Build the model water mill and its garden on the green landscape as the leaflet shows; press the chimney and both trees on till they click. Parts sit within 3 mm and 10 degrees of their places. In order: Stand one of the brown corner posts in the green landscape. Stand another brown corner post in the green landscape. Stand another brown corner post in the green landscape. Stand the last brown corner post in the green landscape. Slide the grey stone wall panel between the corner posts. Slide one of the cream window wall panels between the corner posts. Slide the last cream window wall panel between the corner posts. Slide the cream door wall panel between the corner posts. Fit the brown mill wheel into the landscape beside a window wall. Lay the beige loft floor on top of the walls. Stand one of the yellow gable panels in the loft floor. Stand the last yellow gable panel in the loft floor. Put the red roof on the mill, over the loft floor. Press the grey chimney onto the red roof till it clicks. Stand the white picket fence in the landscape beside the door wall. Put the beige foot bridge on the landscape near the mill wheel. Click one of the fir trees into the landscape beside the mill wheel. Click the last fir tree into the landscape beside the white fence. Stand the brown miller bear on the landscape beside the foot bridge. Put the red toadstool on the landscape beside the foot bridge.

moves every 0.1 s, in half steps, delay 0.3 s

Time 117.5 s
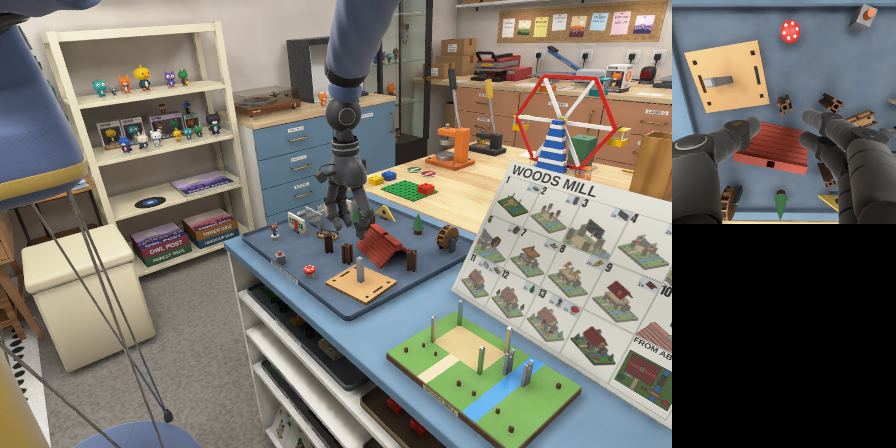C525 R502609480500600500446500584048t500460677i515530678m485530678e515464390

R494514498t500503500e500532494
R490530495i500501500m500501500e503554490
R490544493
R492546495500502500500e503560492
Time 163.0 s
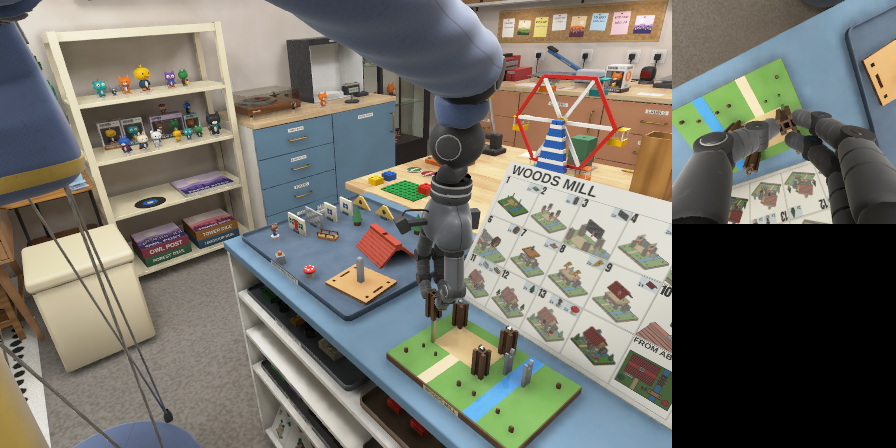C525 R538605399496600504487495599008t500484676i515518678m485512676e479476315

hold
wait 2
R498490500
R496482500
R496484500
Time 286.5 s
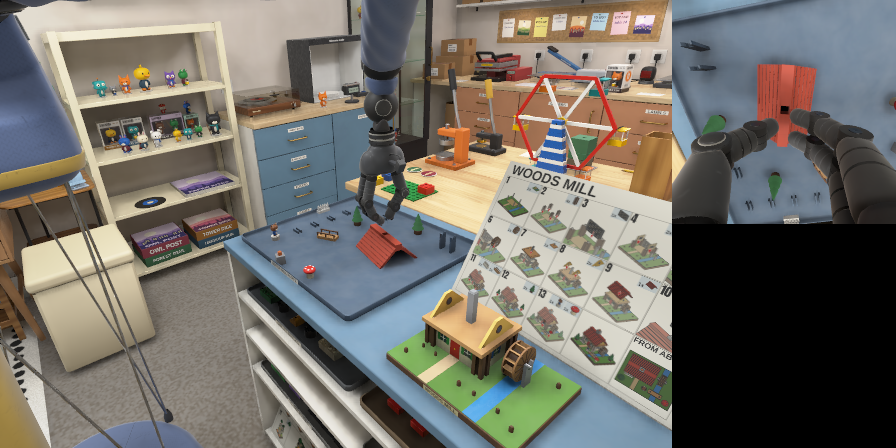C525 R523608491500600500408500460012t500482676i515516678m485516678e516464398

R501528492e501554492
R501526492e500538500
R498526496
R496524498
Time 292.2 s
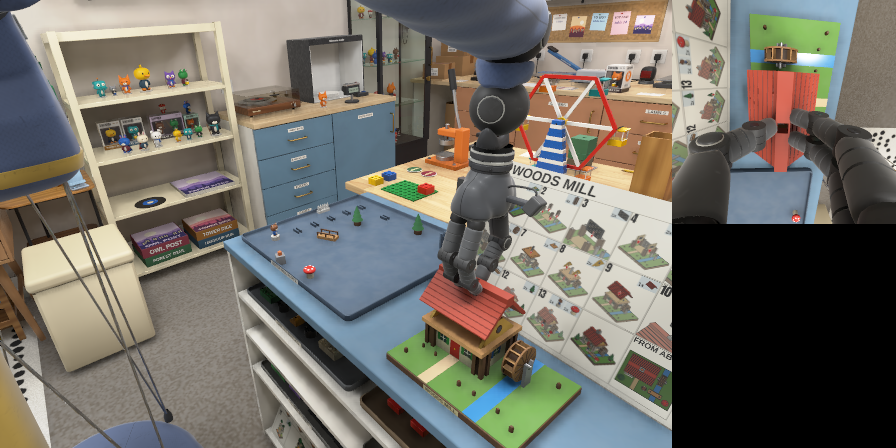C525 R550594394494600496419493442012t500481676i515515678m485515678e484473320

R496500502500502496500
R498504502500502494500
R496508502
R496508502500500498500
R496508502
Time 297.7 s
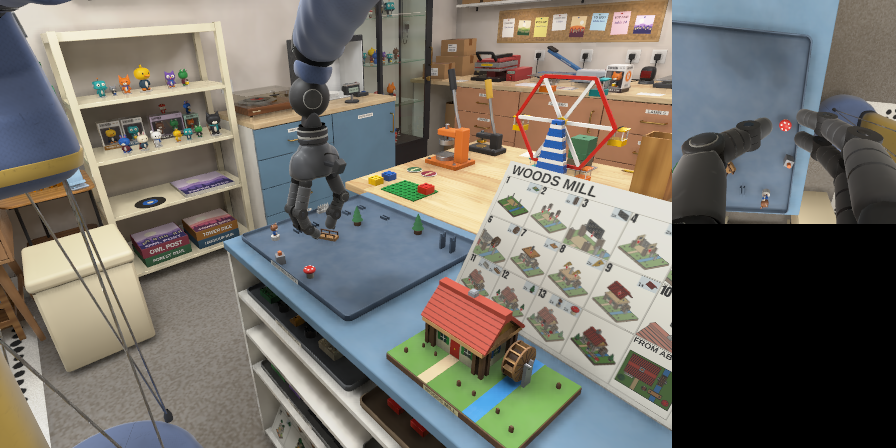C525 R484595457500600499421499438028t500474676i515524678m485525678e508471362

R417522573500498502500e517522609
R430538560
R453556541502498500500
R473564520
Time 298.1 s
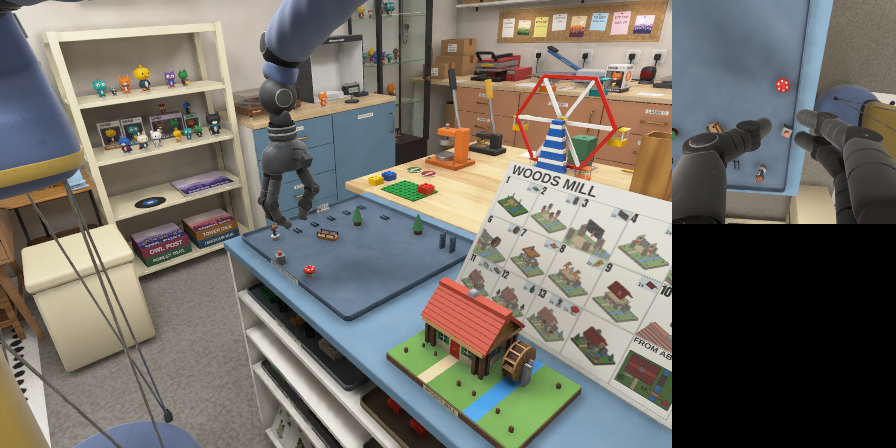C525 R467597473500600499422500438028t500474676i515524678m485525678e515468390

R488556505e498542494
R496538500e497526484
R498518500e500512476
hold
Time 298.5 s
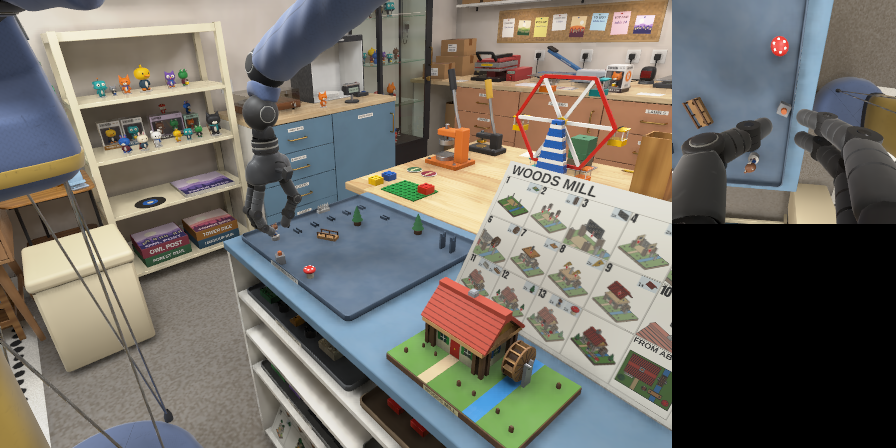C525 R457607483500600499422499437028t500474676i515524678m485525678e517476409

R496498500
hold
hold
hold
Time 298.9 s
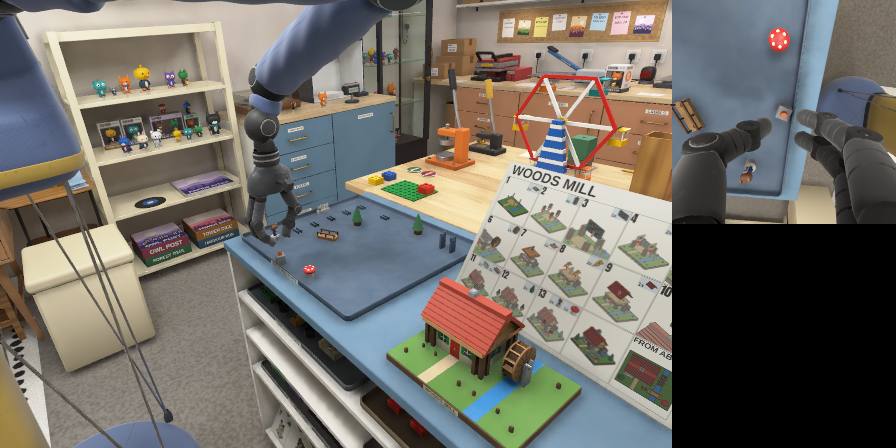C525 R457613483500600500423500437028t500474676i515524678m485525678e517478410

R496500500
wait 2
R498516496t500496500i500504500m500504500
R503534492500498498500
R503550492500496498500
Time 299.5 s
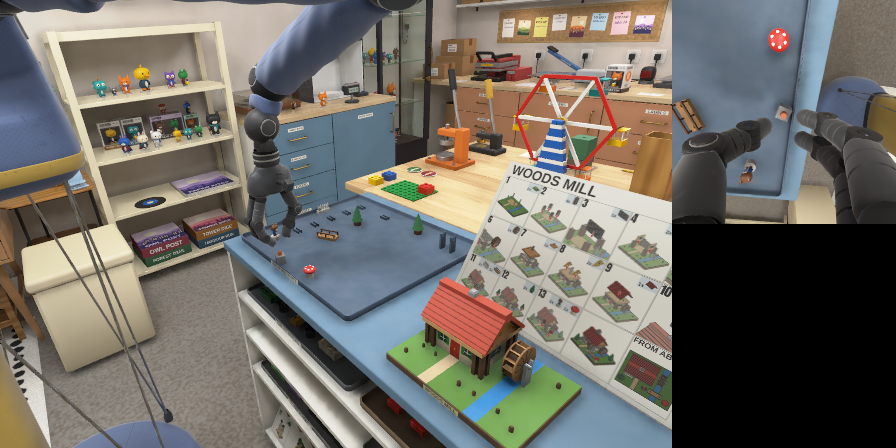C525 R457612483500600500423500437028t500474676i515524678m485525678e516478409

R500554494
R498548496
R498534498
R496518500e499510484
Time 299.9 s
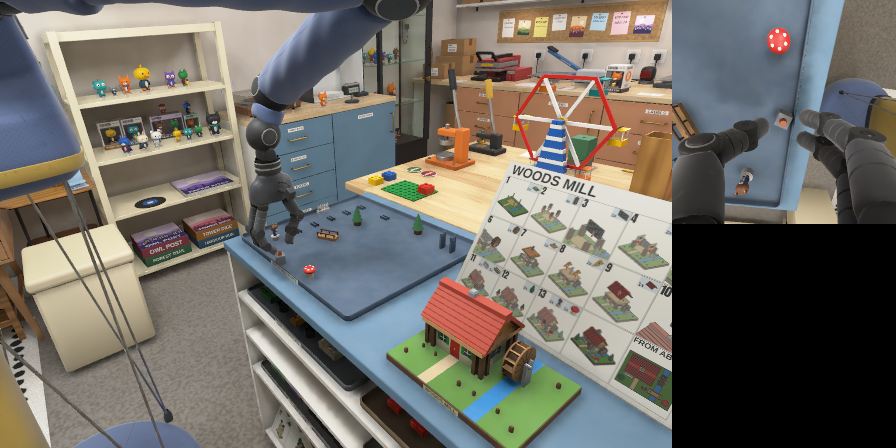C525 R458619481500600500423500436035t500471676i515528678m485528678e516482408

hold
hold
hold
Rt500504500i500496500m500495500
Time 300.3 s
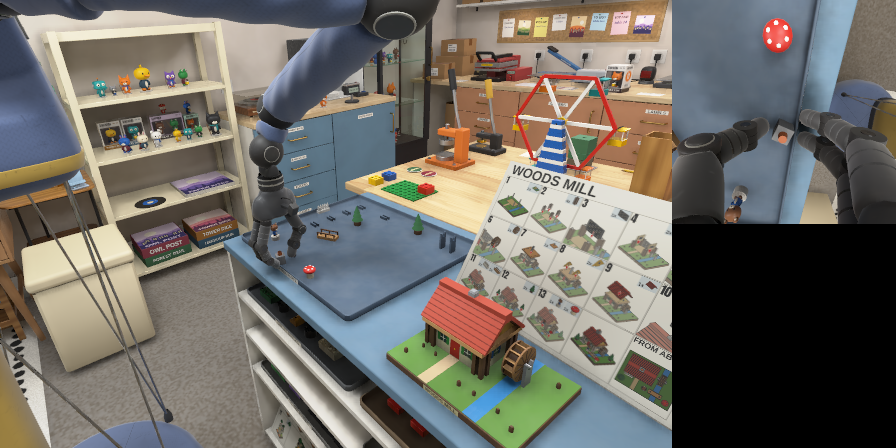C525 R458627481500600500424500435035t500470676i515528678m485528678e516487409

Rt500512500i500489500m500487500
Ri500489500
Rt500500499i500499499m500499499
Rt500499498i500500498m500500498
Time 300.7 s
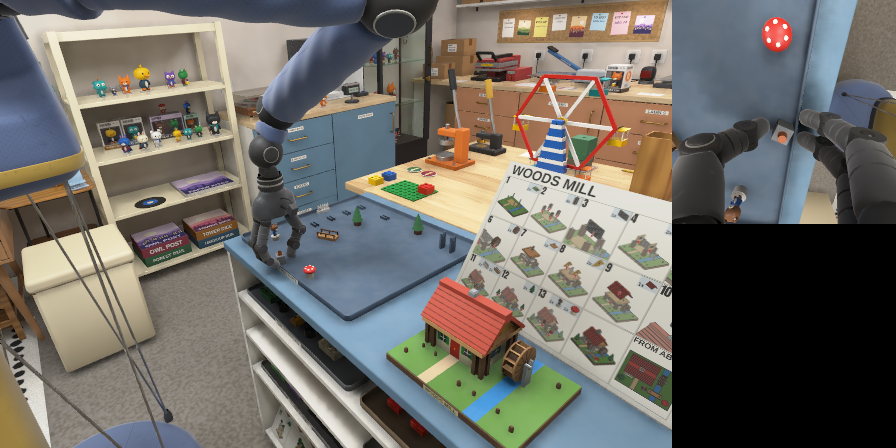C525 R458627481500600500424500435032t500472676i515527678m485526678e516487409

hold
Rt500507499i500493499m500493499
hold
Rt500505500
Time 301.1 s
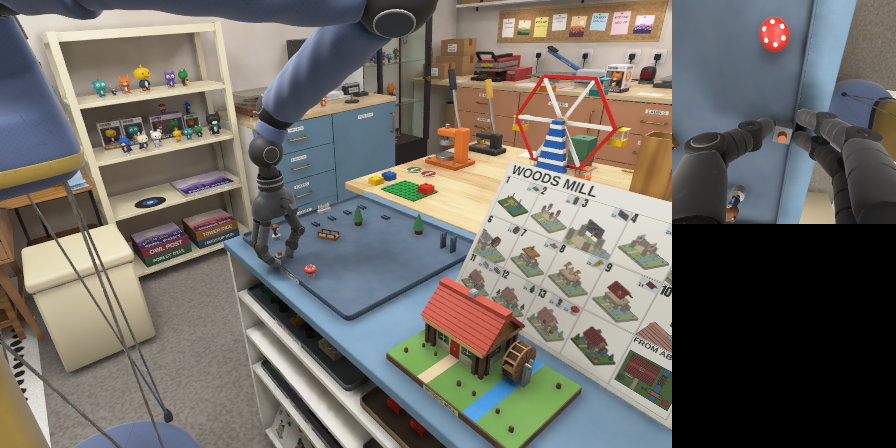C525 R458627481500600500424500435023t500477675i515524677m485522678e516487409

hold
hold
hold
hold
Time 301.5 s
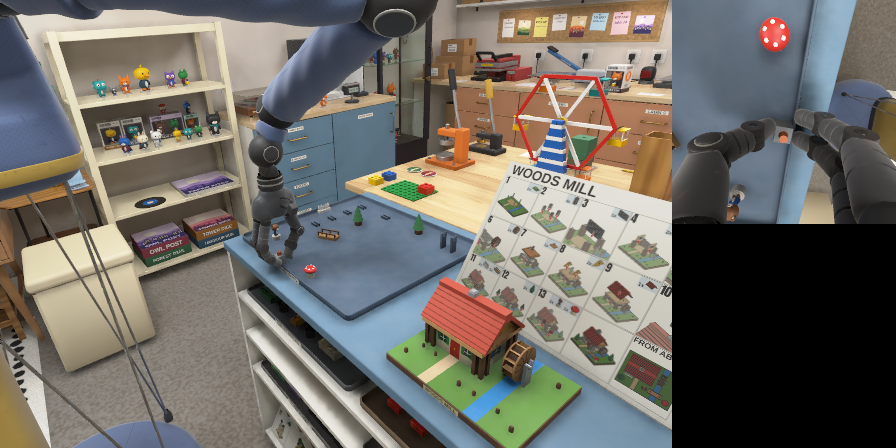C525 R458626481500600500424500435018t500479676i515521678m485520678e516487409

hold
R498480500
R498454500500502500500
R498424498500508500500t500504499
R500404494500514500500t500505498i500498499m500495498e503442454
R509394487500520500500t500506498i500497499m500494498
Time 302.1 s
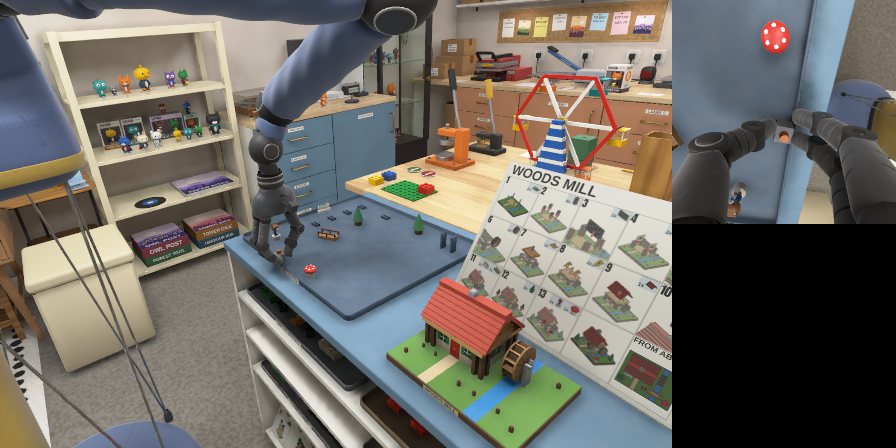C525 R458625481500600500424500435016t500480676i515519677m485519678e516486408

R520398477498522500500t500506498m500493498
R534410464498524500500t500507498i500497500m500492498
R547422451498524500500m500491497
R560442440498526500500t500508497i500497499m500490496e475474366
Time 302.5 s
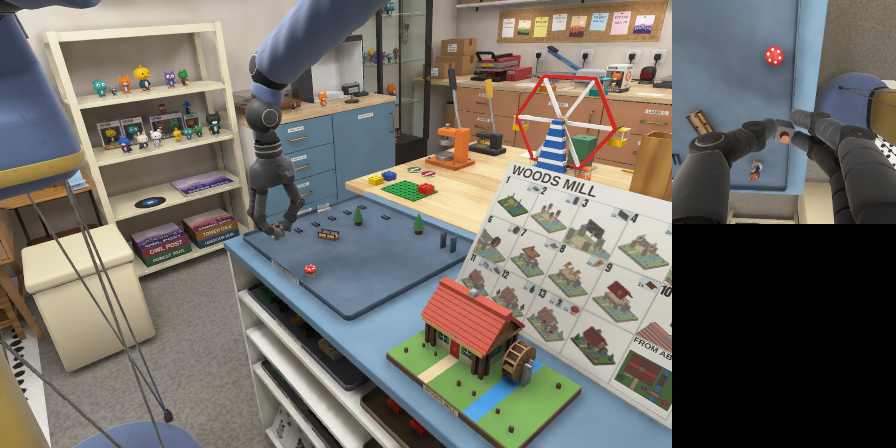C525 R460606479500600501418501443014t500481676i515516676m485519678e516474402

R569462430498528500500t500509497i500497499m500488496e469488362
R573480427498530500500e463504363
R575490425498530500500t500510496i500497499m500487496e459510369
R573502425498530500500e456520381
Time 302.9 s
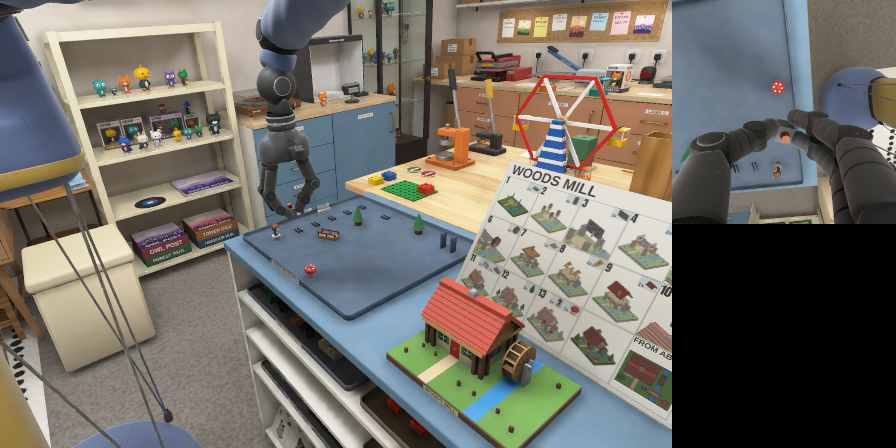C525 R472590468500600501408501460011t500482676i515513676m485519678e513466381

R575498427500530498500t500511496i500497499m500485495e453514391
R577498427500530498500e452514403
R575500425500532498500t500512495i500497499m500483494
R573500425498532498500
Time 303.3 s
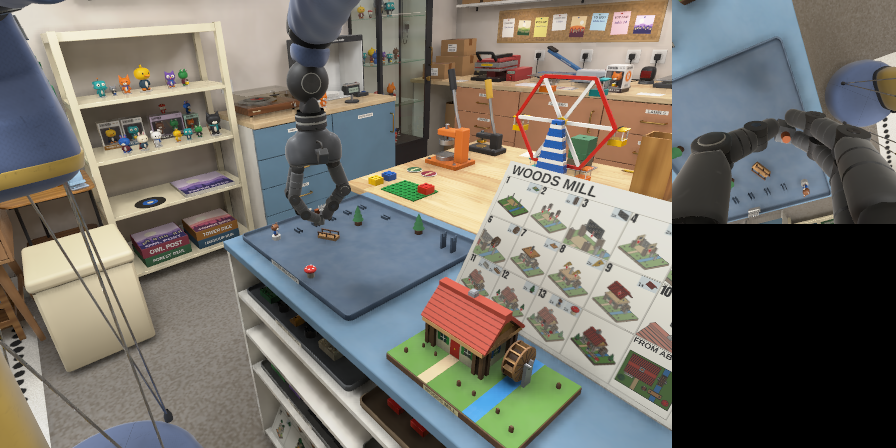C525 R488588452500600501402500481009t500483675i515510675m485520679e505467355

R573498425498530498500t500514494i500497499m500481493
R575500427500530498500
R575498427500530498500t500515494i500497499m500480493
R575498425498528498500
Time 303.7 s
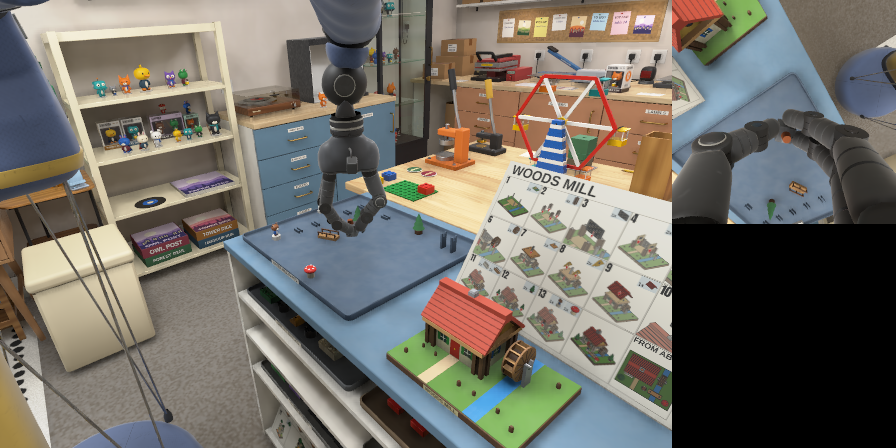C525 R505588436500600501400500504007t500484675i515507674m485520679e495470335

R575498425498528498500
R575500427500526498500t500512495i500501500m500482493
R575500427500526498500t500510496i500502501m500482494
R575498427498524498500t500509496i500503501m500483494
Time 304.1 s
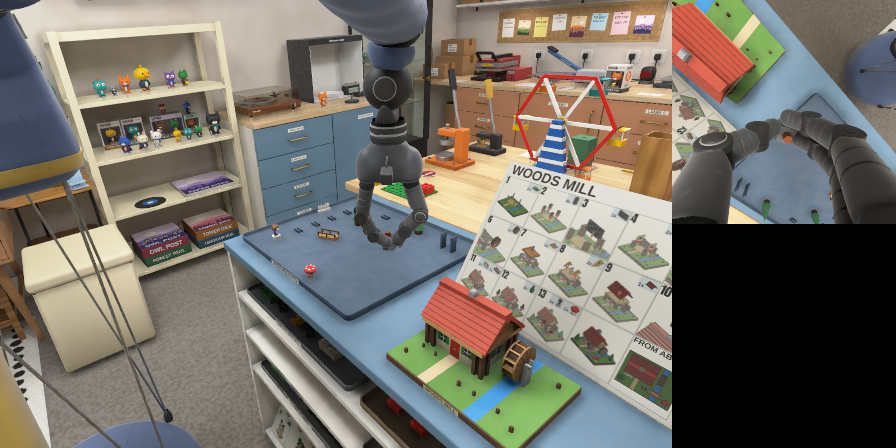C525 R522588420501600501403500524005t500485675i515504673m485521679e486472323

R573500427498522498500m500484494
R569502432500518498500t500508497i500502501
R558506442500514498500m500483494
R537514462498510498500m500482494
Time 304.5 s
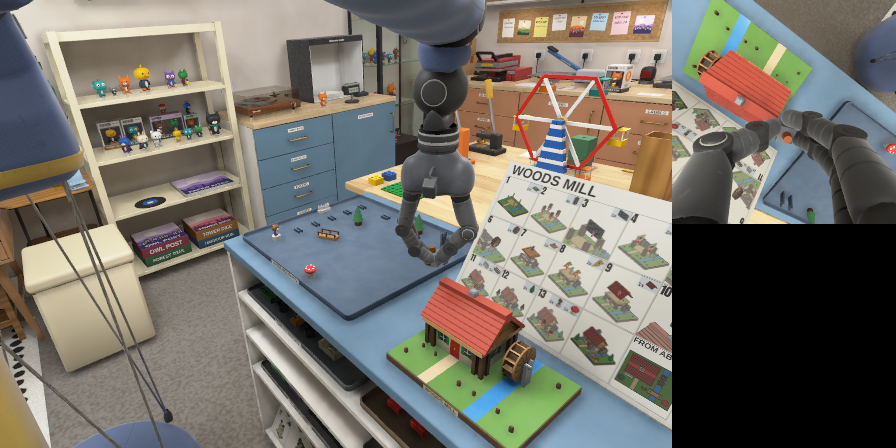C525 R538588404501600500409500542006t500485675i515506674m485521679e480474316

R515522485498506498500
R502518498
Rm500485495
Rt500508497i500501501m500486495
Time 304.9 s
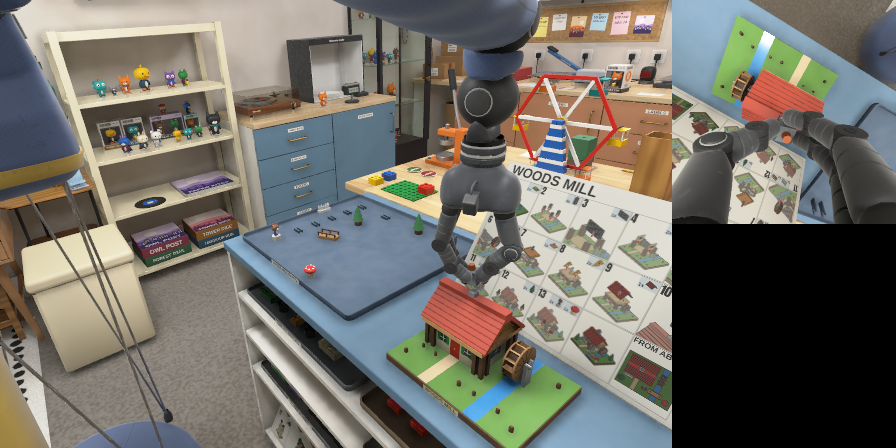C525 R550591393501600500414500550007t500484676i515508675m485520679e478474314

Rt500507497i500502501
hold
Rm500487495
R496498502t500507497i500501500m500486494
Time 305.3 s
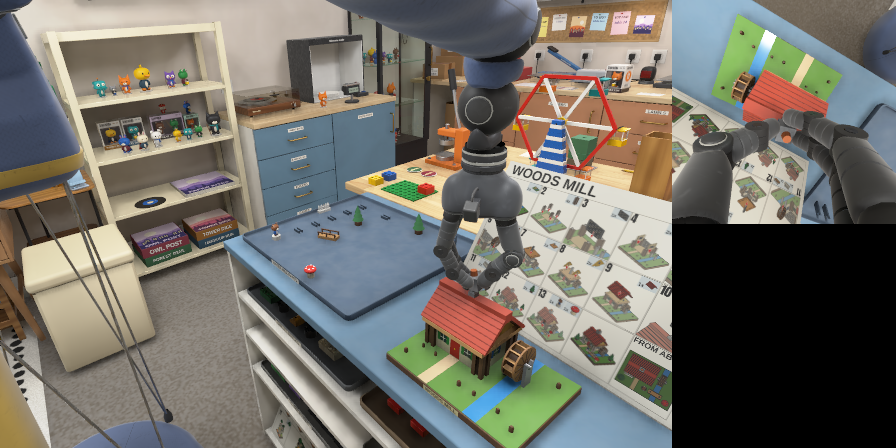C525 R550592393501600500414501551007t500484676i515508675m485520679e478474314

R496498504m500486495
Rt500508497m500485495
Rt500510496i500498499m500485494
Rt500512495m500484494
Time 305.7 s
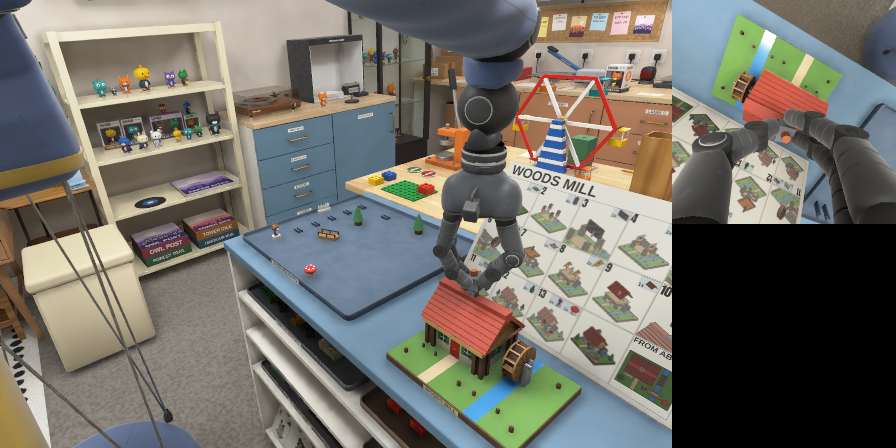C525 R550592393501600500414501551009t500483676i515509675m485520679e478474314

Ri500497499m500483494
R496498500500504504500
R498500500501512508500
R498500500503518514500
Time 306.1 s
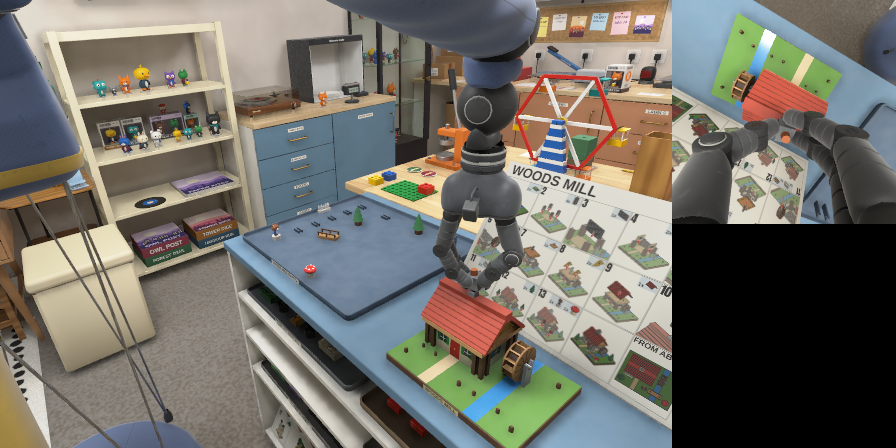C525 R550592393501600500414501551008t500483676i515508675m485520679e479474314

R498502498501520516500t500511496
R498502500501516512500
R498504502
R496506500t500510496i500501500m500485494
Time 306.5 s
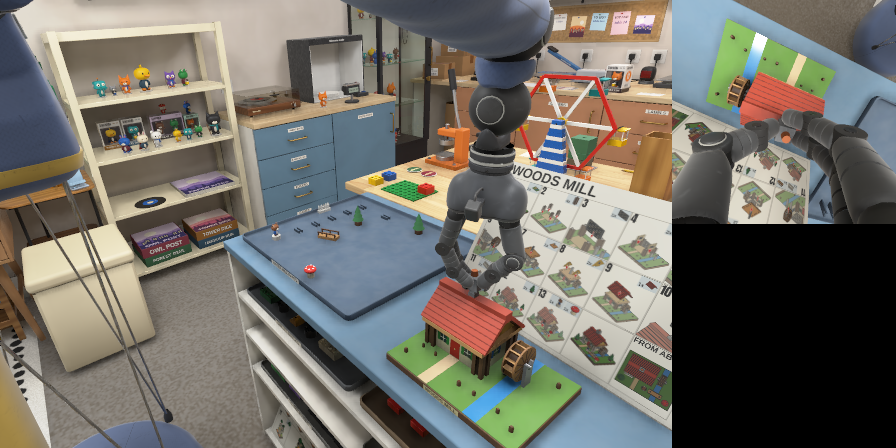C525 R550593393496600501418496557007t500484676i515507674m485520679e480474316

R496508500t500509497m500485495
R496510500i500502501
R496512502
R496512502
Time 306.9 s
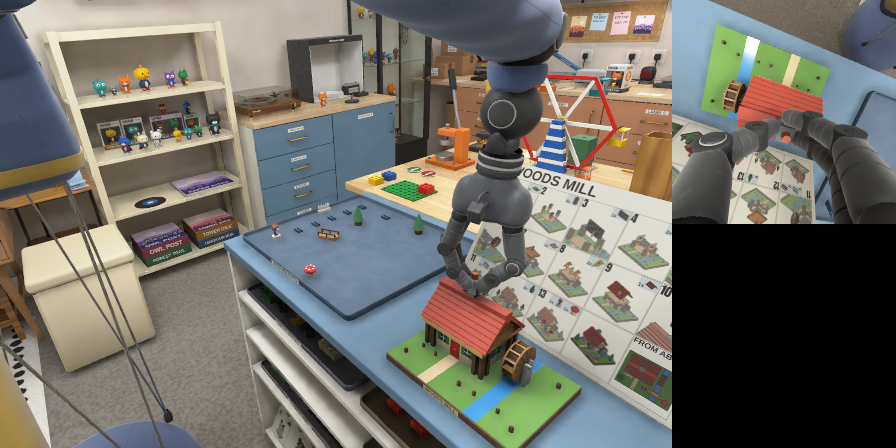C525 R550594393491600502422491562007t500484676i515507674m485520679e482474318

R496512502t500508497m500486495
R498498500t500507497i500501500
R498496502m500487496
hold
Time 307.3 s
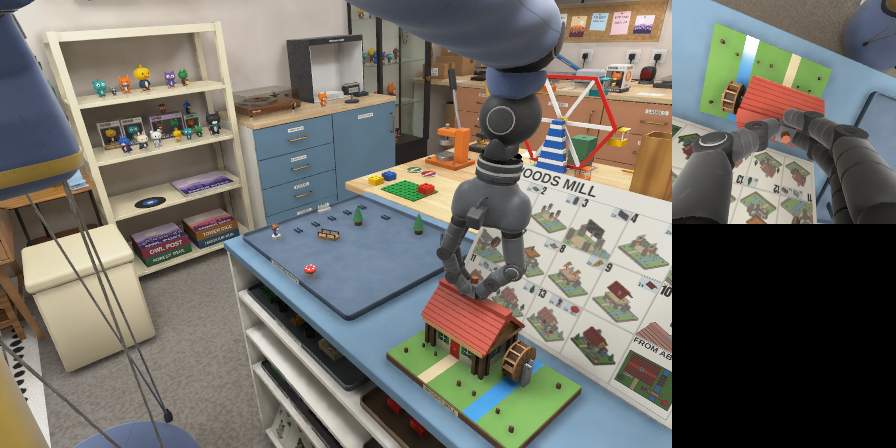C525 R550596393491600502422491562008t500484676i515508675m485520679e482474318

Rm500486495
hold
hold
R494502502t500512495i500498499m500483494
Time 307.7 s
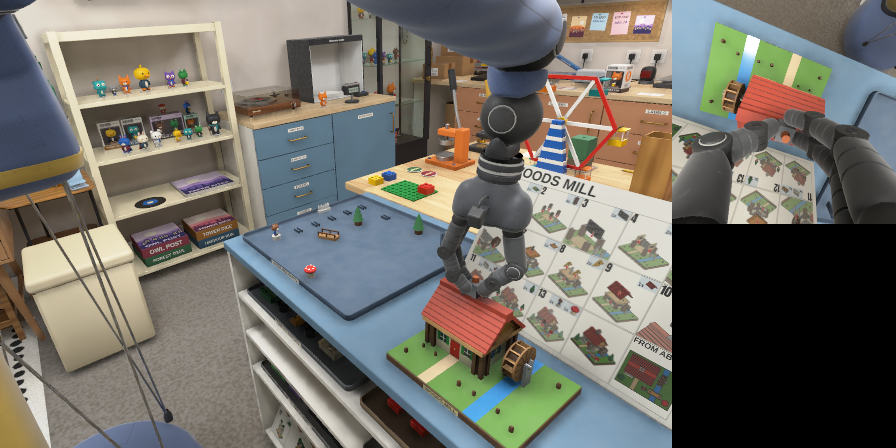C525 R550595393491600502422491562009t500483676i515509675m485519679e482474318

R494506502i500497499
R496510504t500513495
R496512504498502500500m500483494
R496514504
R498498502500500500500
Rt500513495m500485495
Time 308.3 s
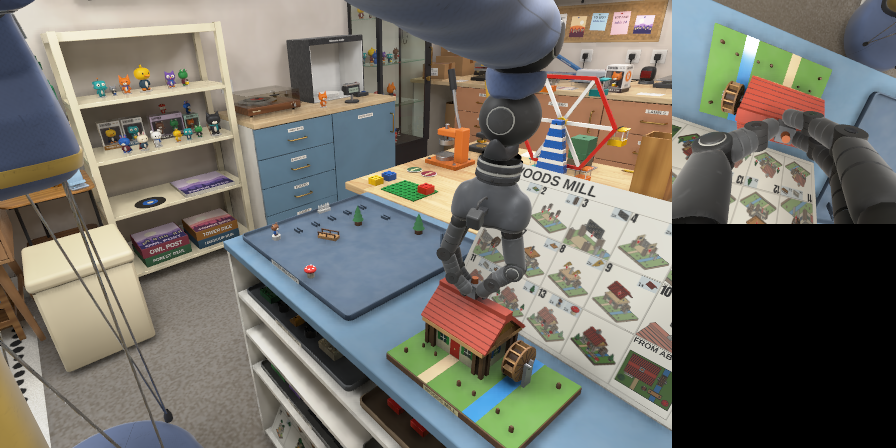C525 R550596393491600502422491562007t500483676i515507674m485519678e482474318

hold
hold
hold
hold
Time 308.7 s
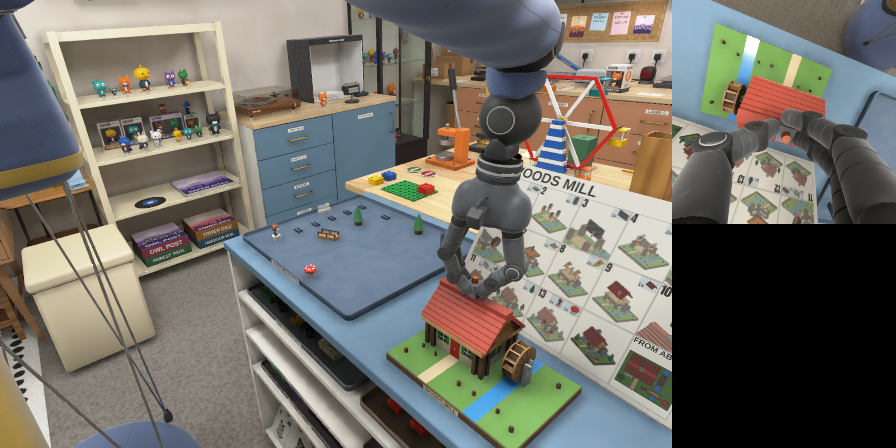C525 R550596393491600502422492563006t500484676i515506674m485520679e482474318

R496498500
hold
hold
hold
R496498500
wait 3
Rt500508497m500488497
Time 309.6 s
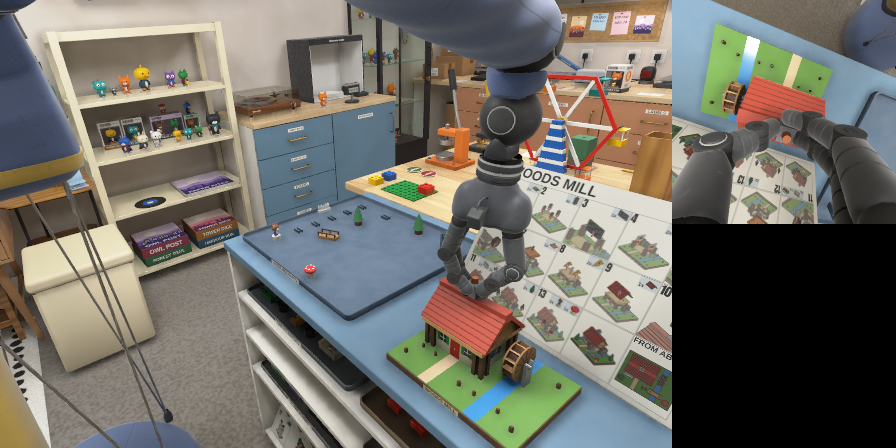C525 R550596392491600502422492563006t500484676i515506674m485520679e482474318

Rt500502499m500496499
Rt500499500i500501500m500501500
R496498500t500498500i500503500m500502500
Rt500497500i500504501m500503500
Rt500496500i500506501m500504500
Rt500491500i500514502m500507499
Ri500514503m500504499
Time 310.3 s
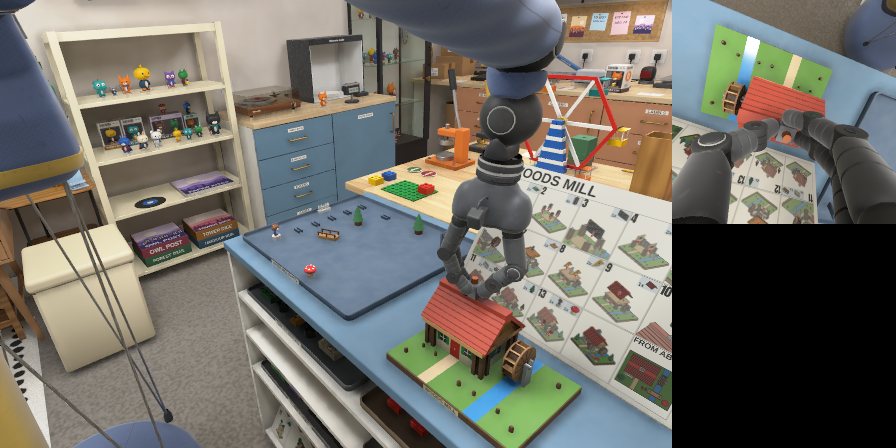C525 R550596392491600502423492563010t500482676i515508674m485523679e482474318

Ri500512502m500501499
Rt500497501i500507502
R496492502
R496472504m500499500
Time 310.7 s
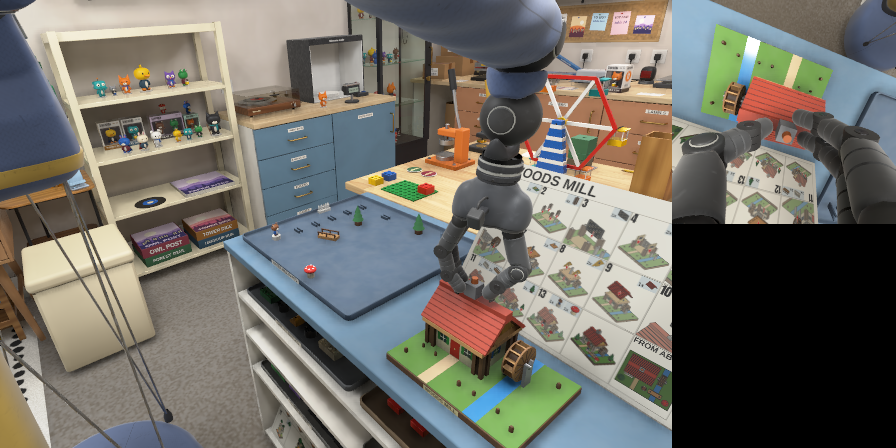C525 R550596392491600502423492563028t500474676i515521677m485528678e482474318

R493454512i500501500
R482448537502496500500
R470456564502492500500
R460474588504490498500
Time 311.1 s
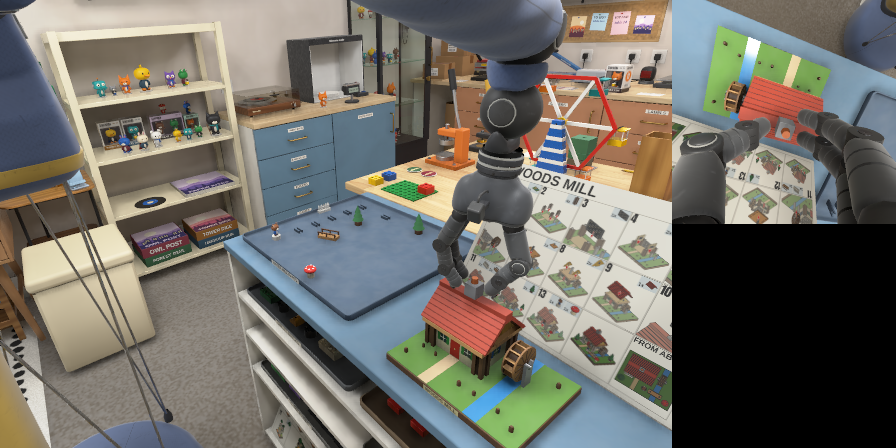C525 R550592393491600502423492563032t500472677i515526678m485527678e482474318

R455490601504488498500
R453498605506486498500
R453502605506486498500
R453502605508486499500
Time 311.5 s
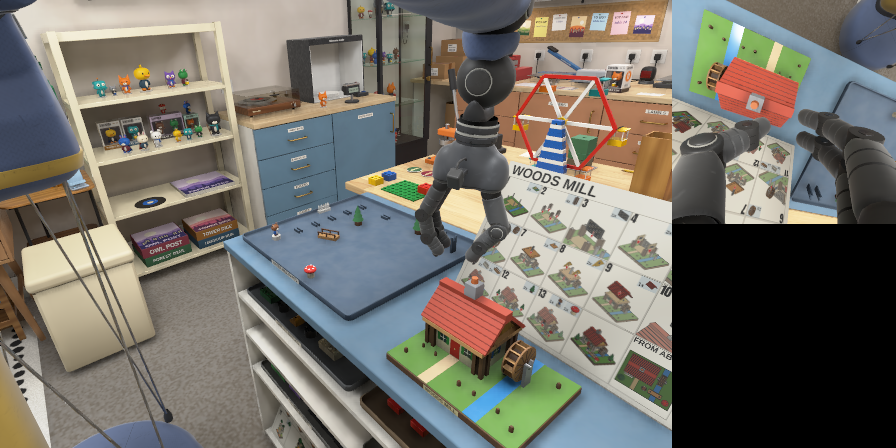C525 R545585404492600504420492559032t500472677i515526678m485527678e483473320

R453500605508484497500
R453500605508484497500e542496559
R453500605508482499500e542492565
R455498605510482499500
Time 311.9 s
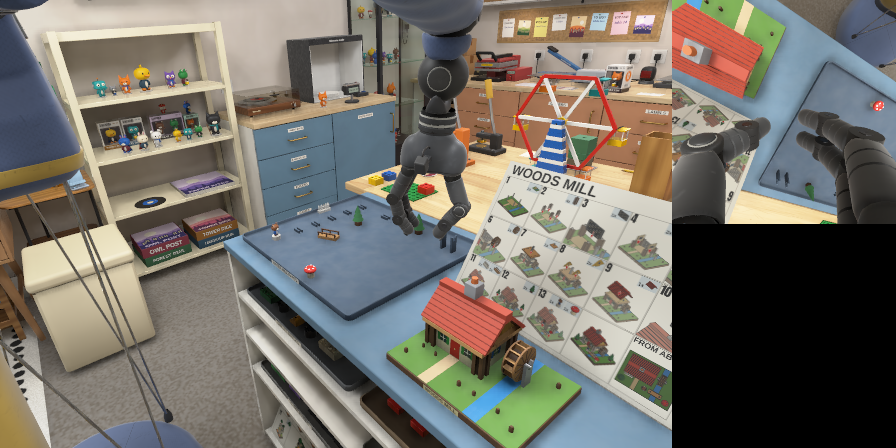C525 R536585429494600507413491549032t500472677i515526678m485527678e490472328

R453500603510482499500
R451500603510482499500
R453500605510482499500
R453502603510480499500e535504572
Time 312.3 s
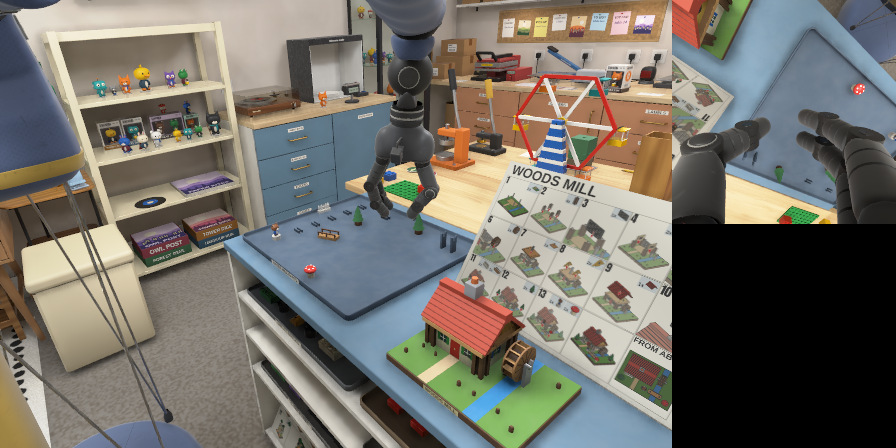C525 R527586451494599512407490537032t500472677i515526678m485527678e498471340

R455502603510480499500e531504574
R455500605512480499500e529508572
R453500603512482499500e527510572
R455500603512482501500e527510576
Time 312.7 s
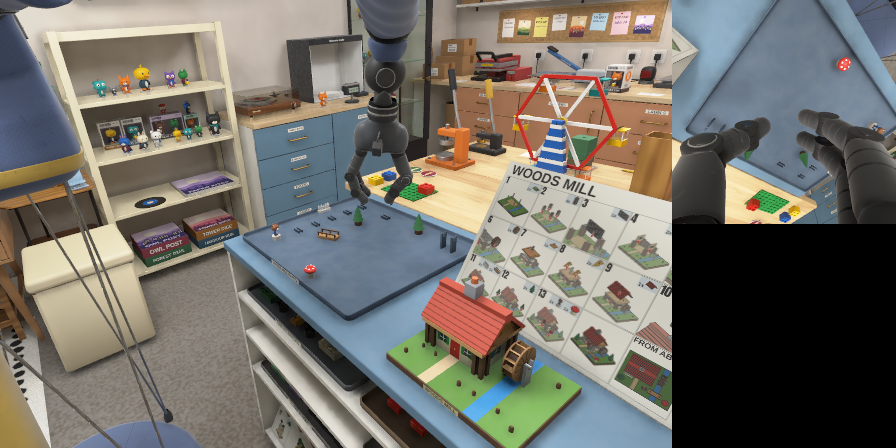C525 R517586474493598517403490523032t500472677i515526678m485527678e505471354

R455500603510480501500e525510582
R455502603510480501500e521514582
R453500605510482501500e517516579
R453500603510482501500e515516583
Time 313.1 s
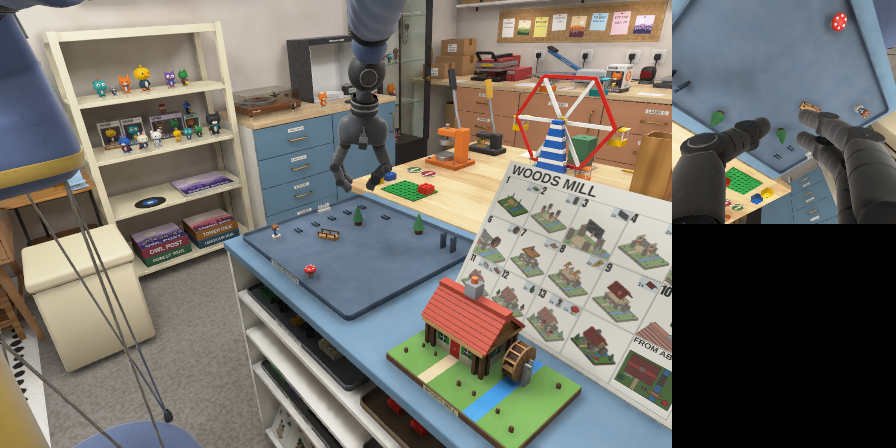C525 R509586496491597523401489508032t500472677i515526678m485527678e511471370

R455500605510482501500e511516581
R455498605512482501500
R453504603510482503500
R455502603510482503500
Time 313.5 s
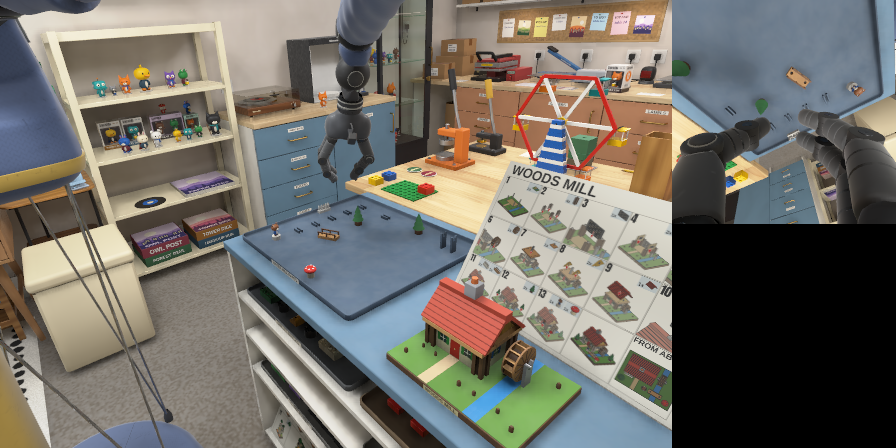C525 R500587518487595527401488494032t500472677i515526678m485527678e515473389

R455506603510484503500e500522586
R455514603508484503500e496524588
R457526599508486503500e494530592
R462552584508486501500
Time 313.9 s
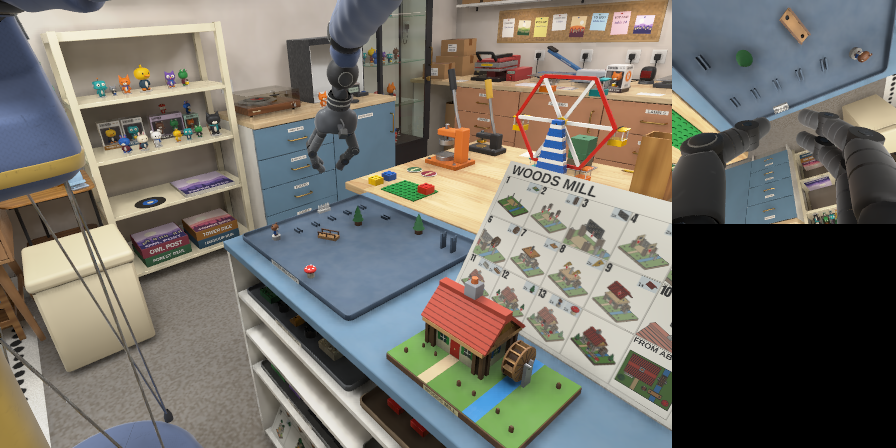C525 R491588540481593532403487480032t500472677i515526678m485527678e517475408

R472570564508488501500
R484586533506490502500
R493590510506492502500
R498574496506494500500
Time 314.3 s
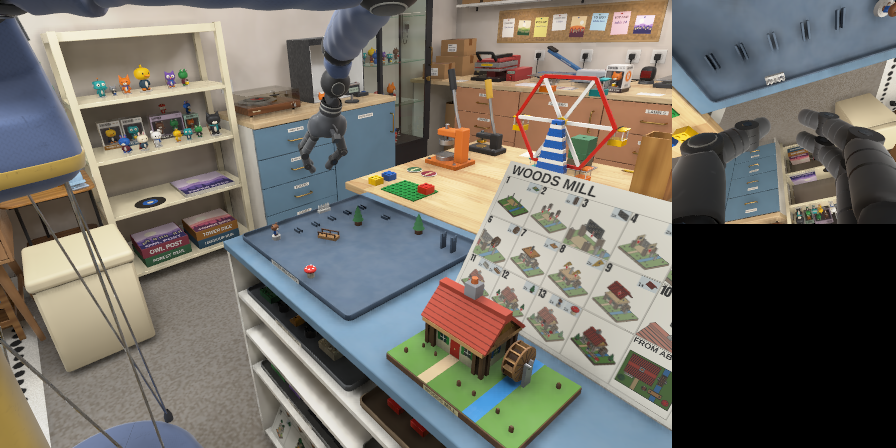C525 R483595560476591533406487469032t500472677i515526678m485527678e515480427

R500550494e494534500
R500524496e496518500
R498508500500500500500e498508504
R496502500e498512502
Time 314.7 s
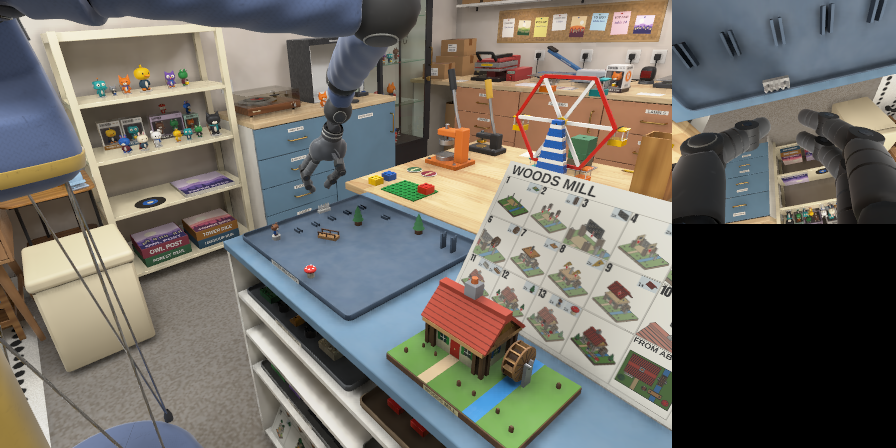C525 R482612563473590535408487463032t500472677i515526678m485527678e514490433

Re498512498
hold
R498502498t500495500i500505500m500504500
R500510496t500491500i500509500m500509500
